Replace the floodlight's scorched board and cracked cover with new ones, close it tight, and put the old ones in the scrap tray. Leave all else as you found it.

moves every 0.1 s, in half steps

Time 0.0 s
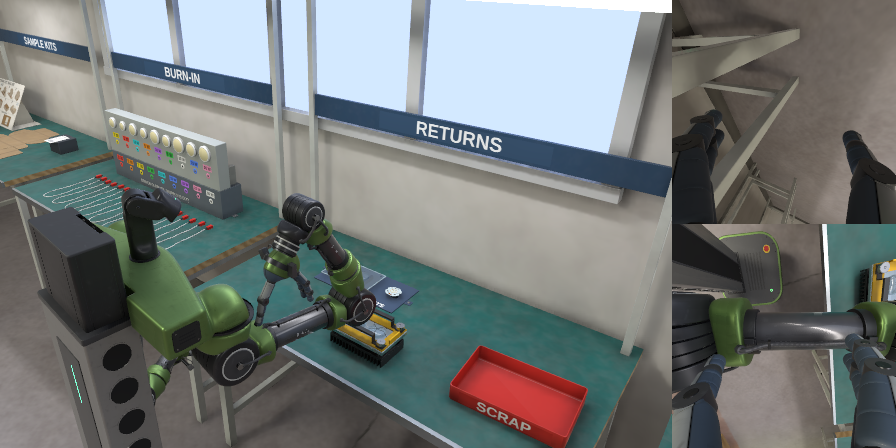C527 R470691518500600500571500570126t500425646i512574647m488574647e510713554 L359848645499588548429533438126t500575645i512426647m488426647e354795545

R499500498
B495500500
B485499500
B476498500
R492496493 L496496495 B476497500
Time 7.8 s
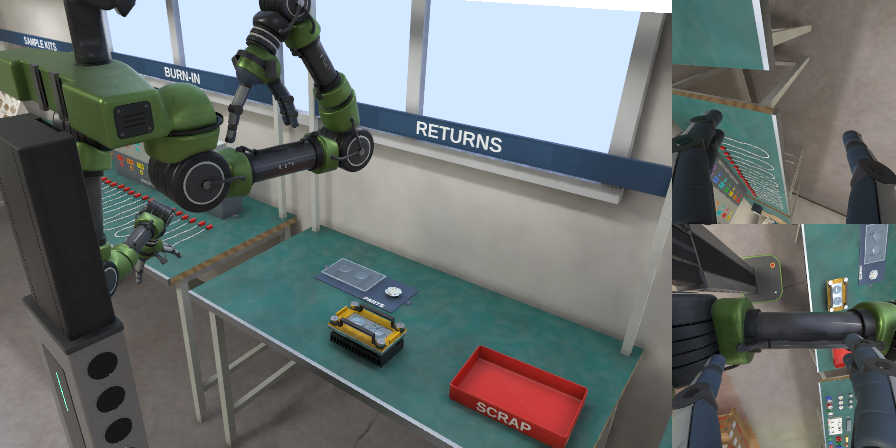C527 R464579512500600500571500570126t500425646i512574647m488574647e505602547 L354735639499588548429533438126t500575645i512426647m488426647e349685538

R496444497e500446500 L499444498e499446503
R498444496e500446500 L499444498e500446500
R499446498e500448500 L497446499e500446500
R499446498e500450500 L497446499e501446502
R497448499e500452500 L497448499e501446502
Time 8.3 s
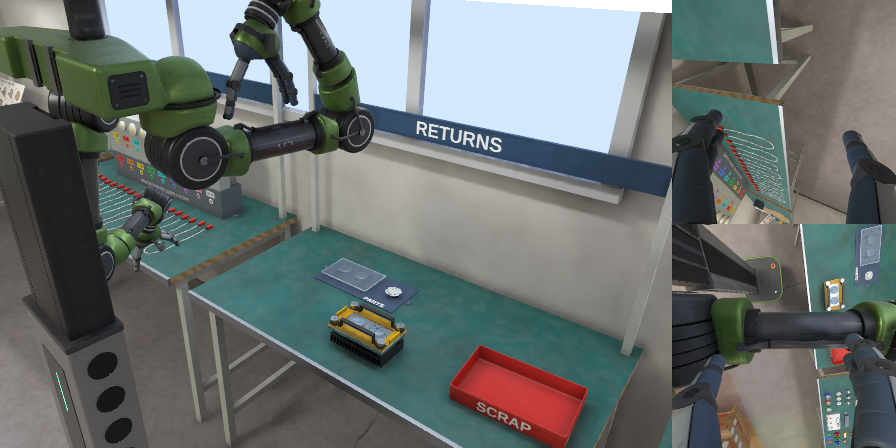C527 R465568512500600500571500570126t500425646i512574647m488574647e505591547 L354724639499588548429533438126t500575645i512426647m488426647e349674538

R496454497e498456501 L499454498e500446500
R496464497e498466501 L499464498e500452500
R496476497 L499476498e498466501
hold
hold
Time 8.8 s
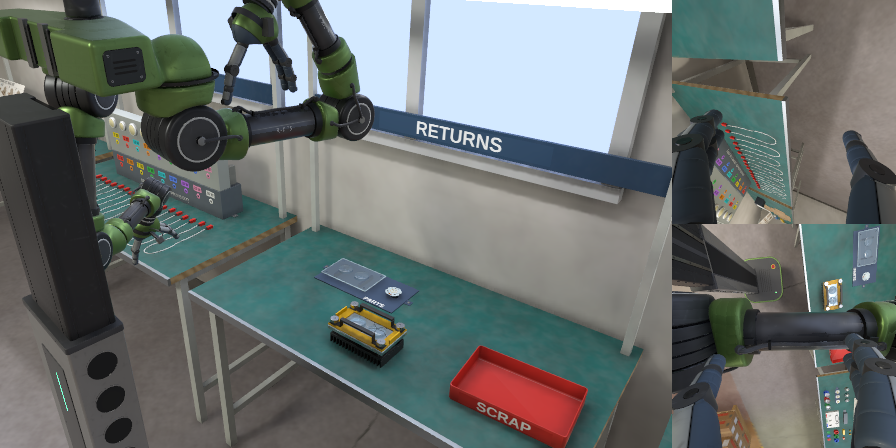C527 R464562512500600500571500570126t500425646i512574647m488574647e505584547 L354718639499588548429533438126t500575645i512426647m488426647e348665538

R499496498
hold
hold
hold
B501499500
B507496502
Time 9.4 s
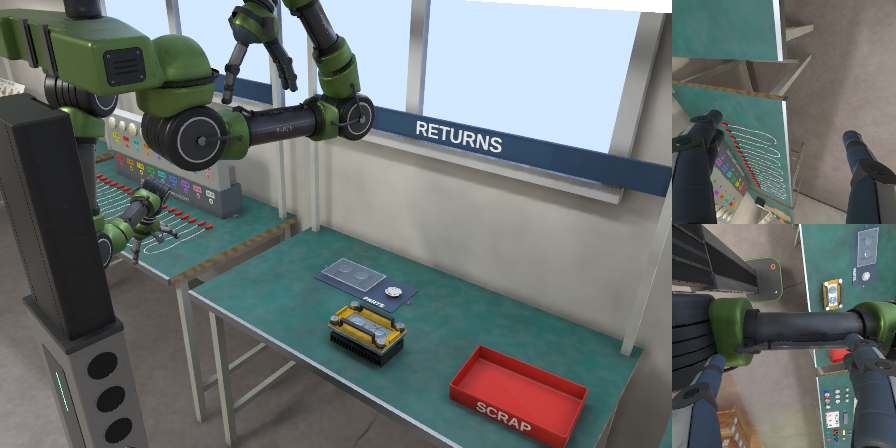C527 R464562512500600500571500570126t500425646i512574647m488574647e505584547 L354718639499588548429533438126t500575645i512426647m488426647e349665538

B517489505
B529481508
B539474510
B548469512
B553465514
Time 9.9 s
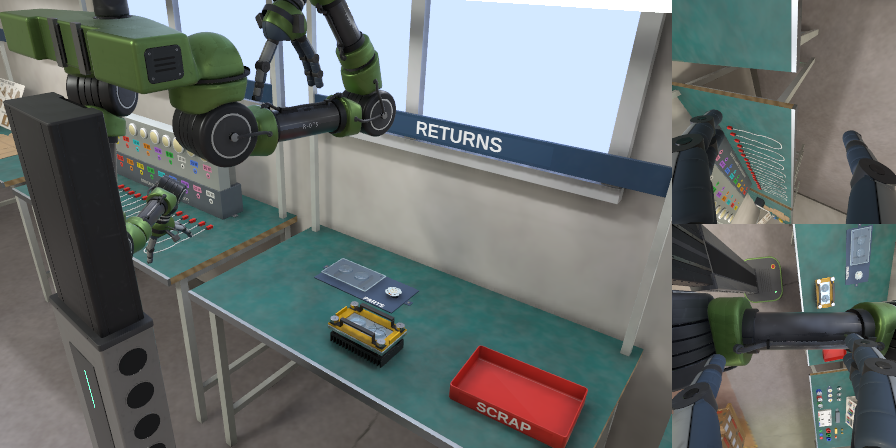C527 R481562518500600500569500572126t500425646i512574647m488574647e522584554 L368718642498588548431534436126t500575645i512426647m488426647e366665541

B555464514
B554465514
B550468513
B543472512
B534478510
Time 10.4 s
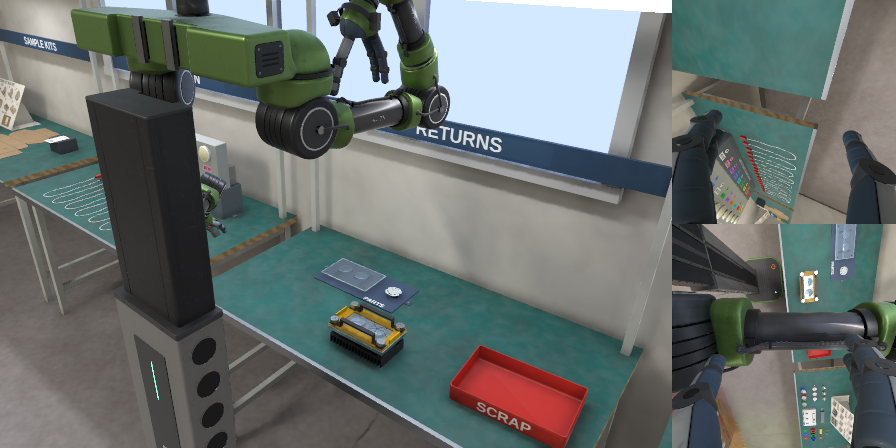C527 R514562530499600500566500575126t500425646i512574647m488574647e551583568 L394718648495588548434533433126t500575645i512426647m488426647e395665547

B524484507
B512492503
hold
hold
hold
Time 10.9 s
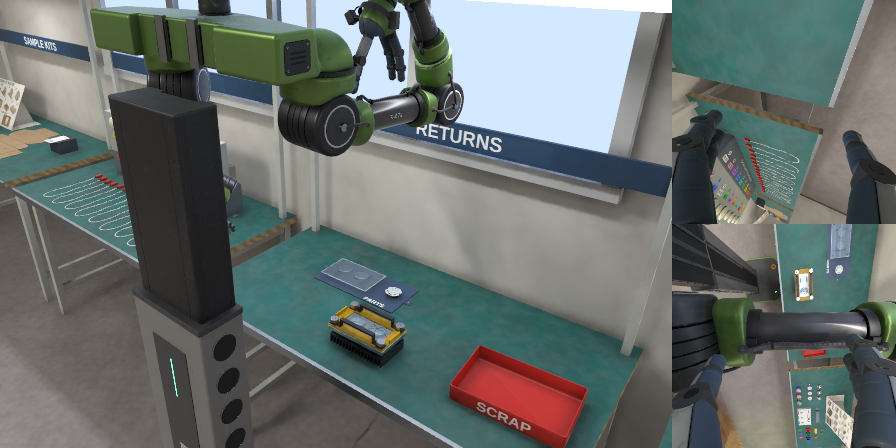C527 R520562533500600500565500576126t500425646i512574647m488574647e557583572 L399718649495588548435533432126t500575645i512426647m488426647e403665548

hold
hold
hold
hold
hold
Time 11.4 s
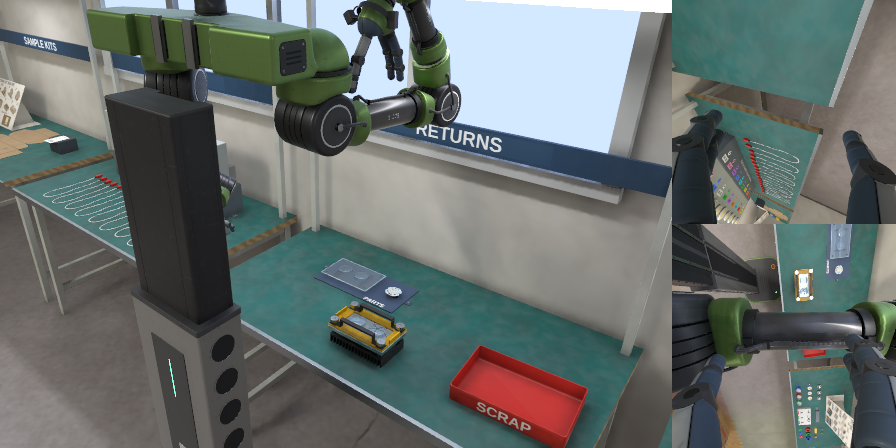C527 R521562534500600500565500576126t500425646i512574647m488574647e557584572 L399718650495588548434533432126t500575645i512426647m488426647e402665549

hold
hold
hold
hold
R504524503486500513500t500501500i500499500m500499500 L511500495498512501500t500498500i500502500m500502500
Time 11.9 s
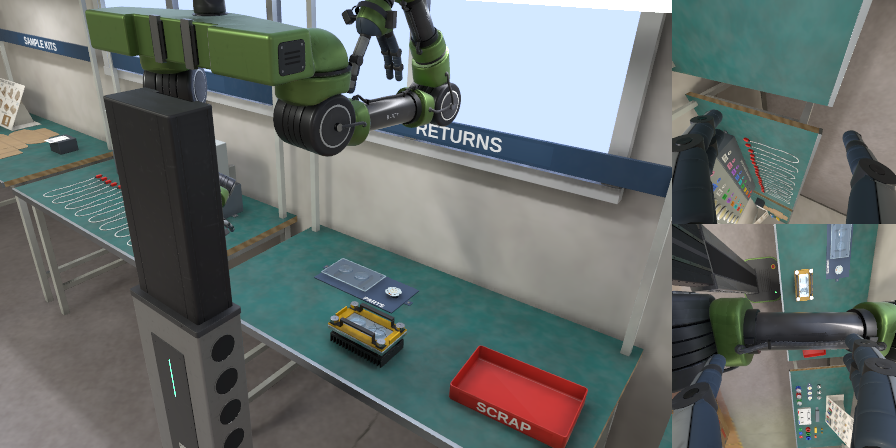C527 R520562533500600500565500576126t500425646i512574647m488574647e558584572 L399718649495588548435533432126t500575645i512426647m488426647e402665549

R506548504472500529500t500510500i500490500m500490500 L522500490497522499500t500490500i500510500m500510500
R504578503452500549500t500512500i500488500m500488500 L532500492496534500500t500488500i500512500m500512500
R499592498439500562500t500511500i500489500m500489500 L538500500496538500500t500489500i500511500m500511500
R489596492429502571500t500510499i500490499m500490499 L543500506494544501500t500489500i500511500m500511500
R479590483425502575500t500511500i500489500m500489500 L548500508494546501500t500489500i500511500m500511500
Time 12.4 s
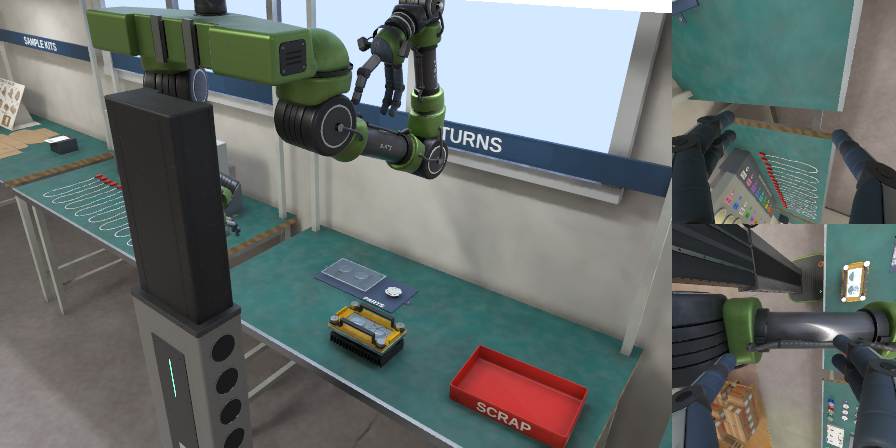C527 R520576533468589468557545569103t500439646i512559647m488559647e550620564 L406718649505589545421531447103t500561646i512441647m488441647e400665548

R471574476422502579500t500511500i500489500m500489500 L553500508494550501500t500489500i500511500m500511500
R466554474419502582500t500512500i500488500m500488500 L557500509494552501500t500489500i500511500m500511500
R469530477416502584500t500511500i500489500m500489500 L562500506493554503500t500489500i500511500m500511500
R476504487412502586500t500511500i500489500m500489500 L568500503493556503500t500489500i500511500m500511500
R491482504409502585500t500511500i500488500m500488500 L572500502493556503500t500489500i500511500m500511500
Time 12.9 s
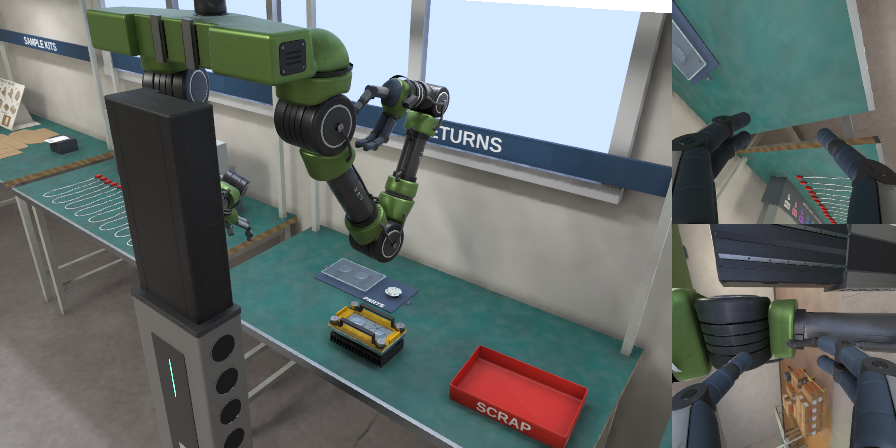C527 R513585528431527433514596524069t500456646i512543647m488543647e521659537 L418719651518591536406528478069t500544646i512457647m488457647e398666552

R509462524409502585500t500512500i500488500m500488500 L574500498493556503500t500489500i500512500m500512500
R534450548411502584500t500512500i500488500m500488500 L575500496495554503500t500488500i500512500m500512500
R558444572411502584500t500512500i500488500m500488500 L575500491495552504500t500488500i500512500m500512500
R580448590413502583500t500513500i500487500m500487500 L574500487495552504500t500487500i500513500m500513500
R599460606416500579500t500513500i500487500m500487500 L574500483495552504500t500487500i500513500m500513500
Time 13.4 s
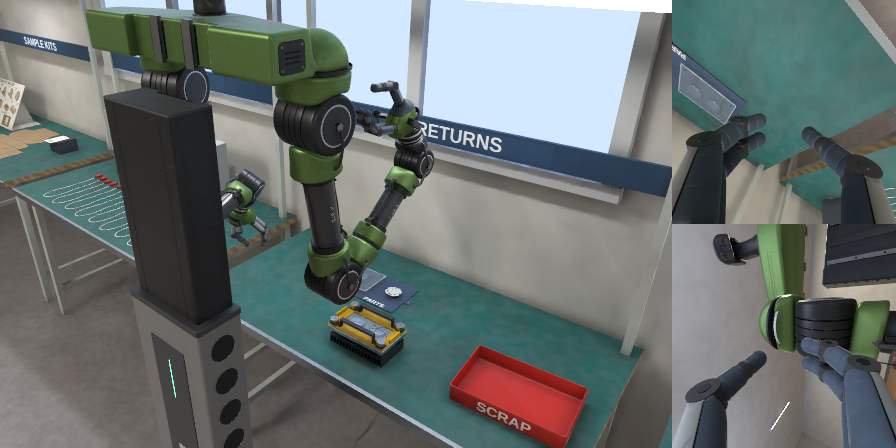C527 R521573539440443444457582463034t500474646i512525647m488525647e497669513 L434719649527594523404524514035t500526646i512474647m488474647e396667558

R608476613421500577500t500504499i500497499m500497499 L574502478495552504500t500496499i500503499m500503499
R613494617428500572500t500503500i500497500m500497500 L573500477496550506500t500497499i500503499m500503499
R613512619430500568500t500503499i500497499m500497499 L572500475498550505500t500497499i500503499m500503499
R613528617433498565500t500508498i500494499m500494499 L570500471498550505500t500492498i500506499m500506499
R611546614435498564500t500501500i500499500m500499500 L569500468498550505500t500499500i500501500m500501500
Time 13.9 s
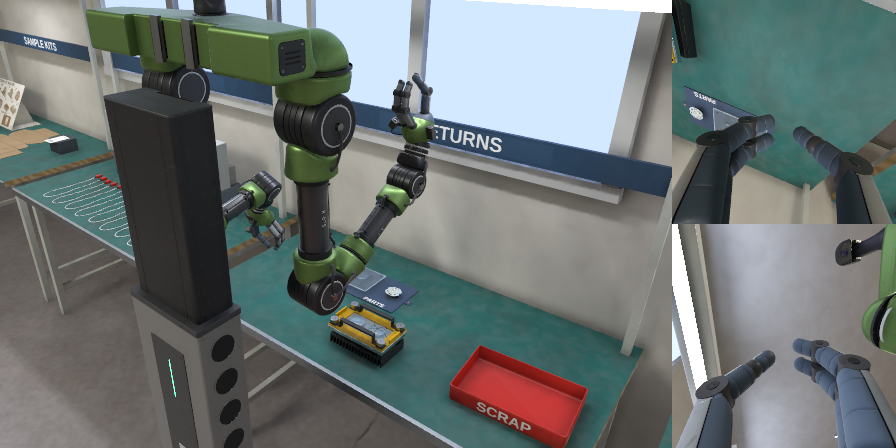C527 R545571564482403487429523434017t500483645i512517646m488517646e489669505 L450719645529595510414521547018t500517645i512483646m488483646e395668564

R607562609439498562500t500504499i500497499m500497499 L570500465498550505500t500497500i500502500m500502500
R601578603441496563500t500498501i500500501m500500501 L568500461498550505500t500502501i500500501m500500501
R597592594444494564500 L566500458498550505500t500498500i500501500m500501500
R592606583447492567500 L564500457501550506500t500501501
R585618573454492570500 L563500455501550506500
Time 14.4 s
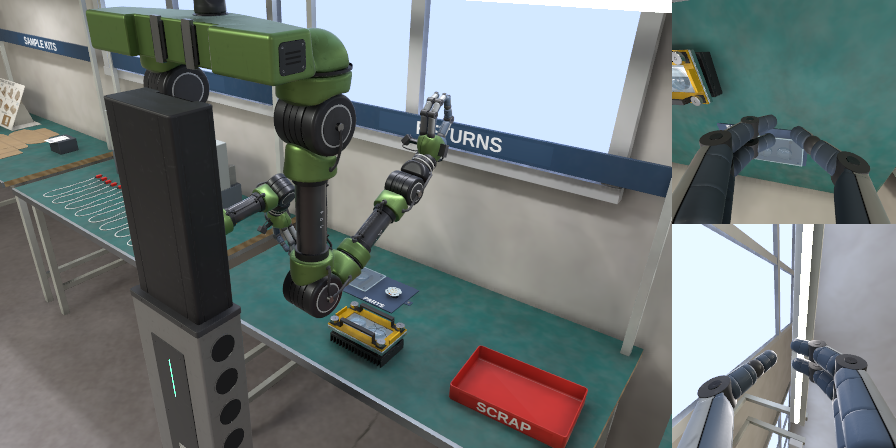C527 R568588586526407528434462435016t500483645i512516647m488516647e487669503 L464720637526597499435517574015t500516645i512484646m488484646e395668569

R579630560457492573500 L561500451501552506500
R570640546463494577500 L560500450501554506500i500500501m500500501
R562650533467496580500 L558500449501554506500
R551656520473500583500 L555500448503554505500
R539660508476504586500 L551500445503556505500
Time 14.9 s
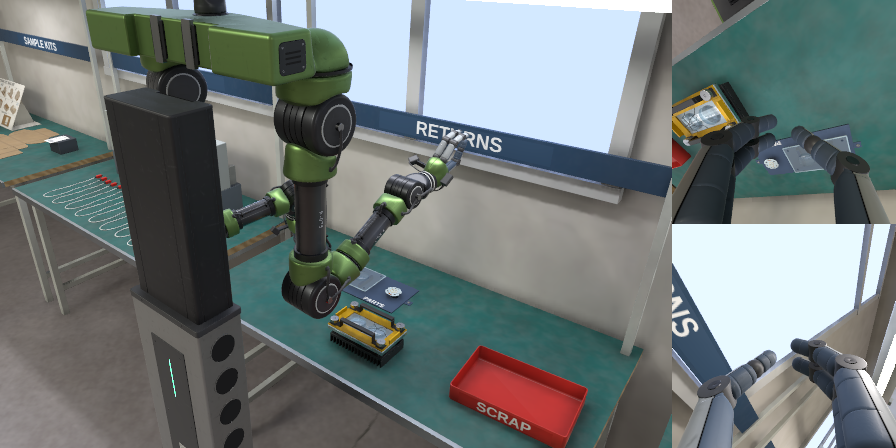C527 R584619597566444550471420448016t500483645i512516647m488516647e487669503 L477720627518598492467514593016t500517646i512484647m488484647e397669572

R529662495483508590500 L547500445503556505500
R518664483488514592500 L540500444503556505500
R508664470493522594500 L535500444504554505500
R496662458500532593500 L528500443504556505500
R485658450505540595500 L525500444506556504500
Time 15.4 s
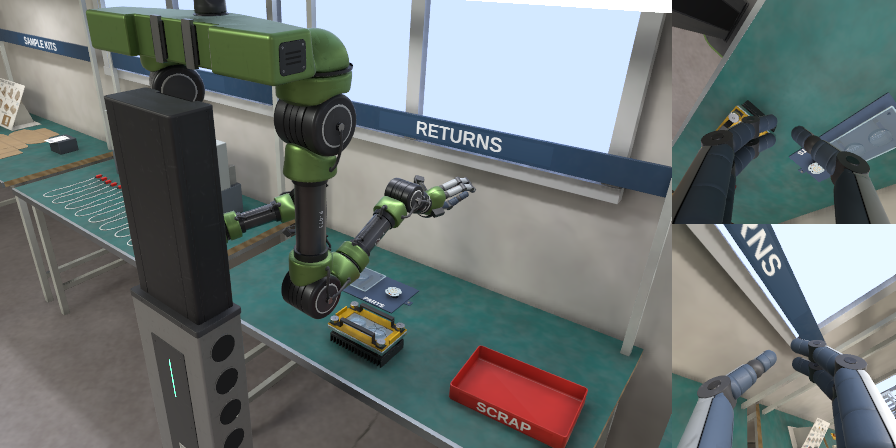C527 R589654594590500544522414455016t500483645i512516647m488516647e487669502 L485720615510599489506510599016t500517646i512484647m488484647e397669575

R473652442513552593500 L521500446506556504500
R465646439520562594500 L519500447506556504500
R456636443529572590500 L517500448505554502500
R450624451536580587500 L516500448505554502500
R444612465540584581500 L517500452507554501500
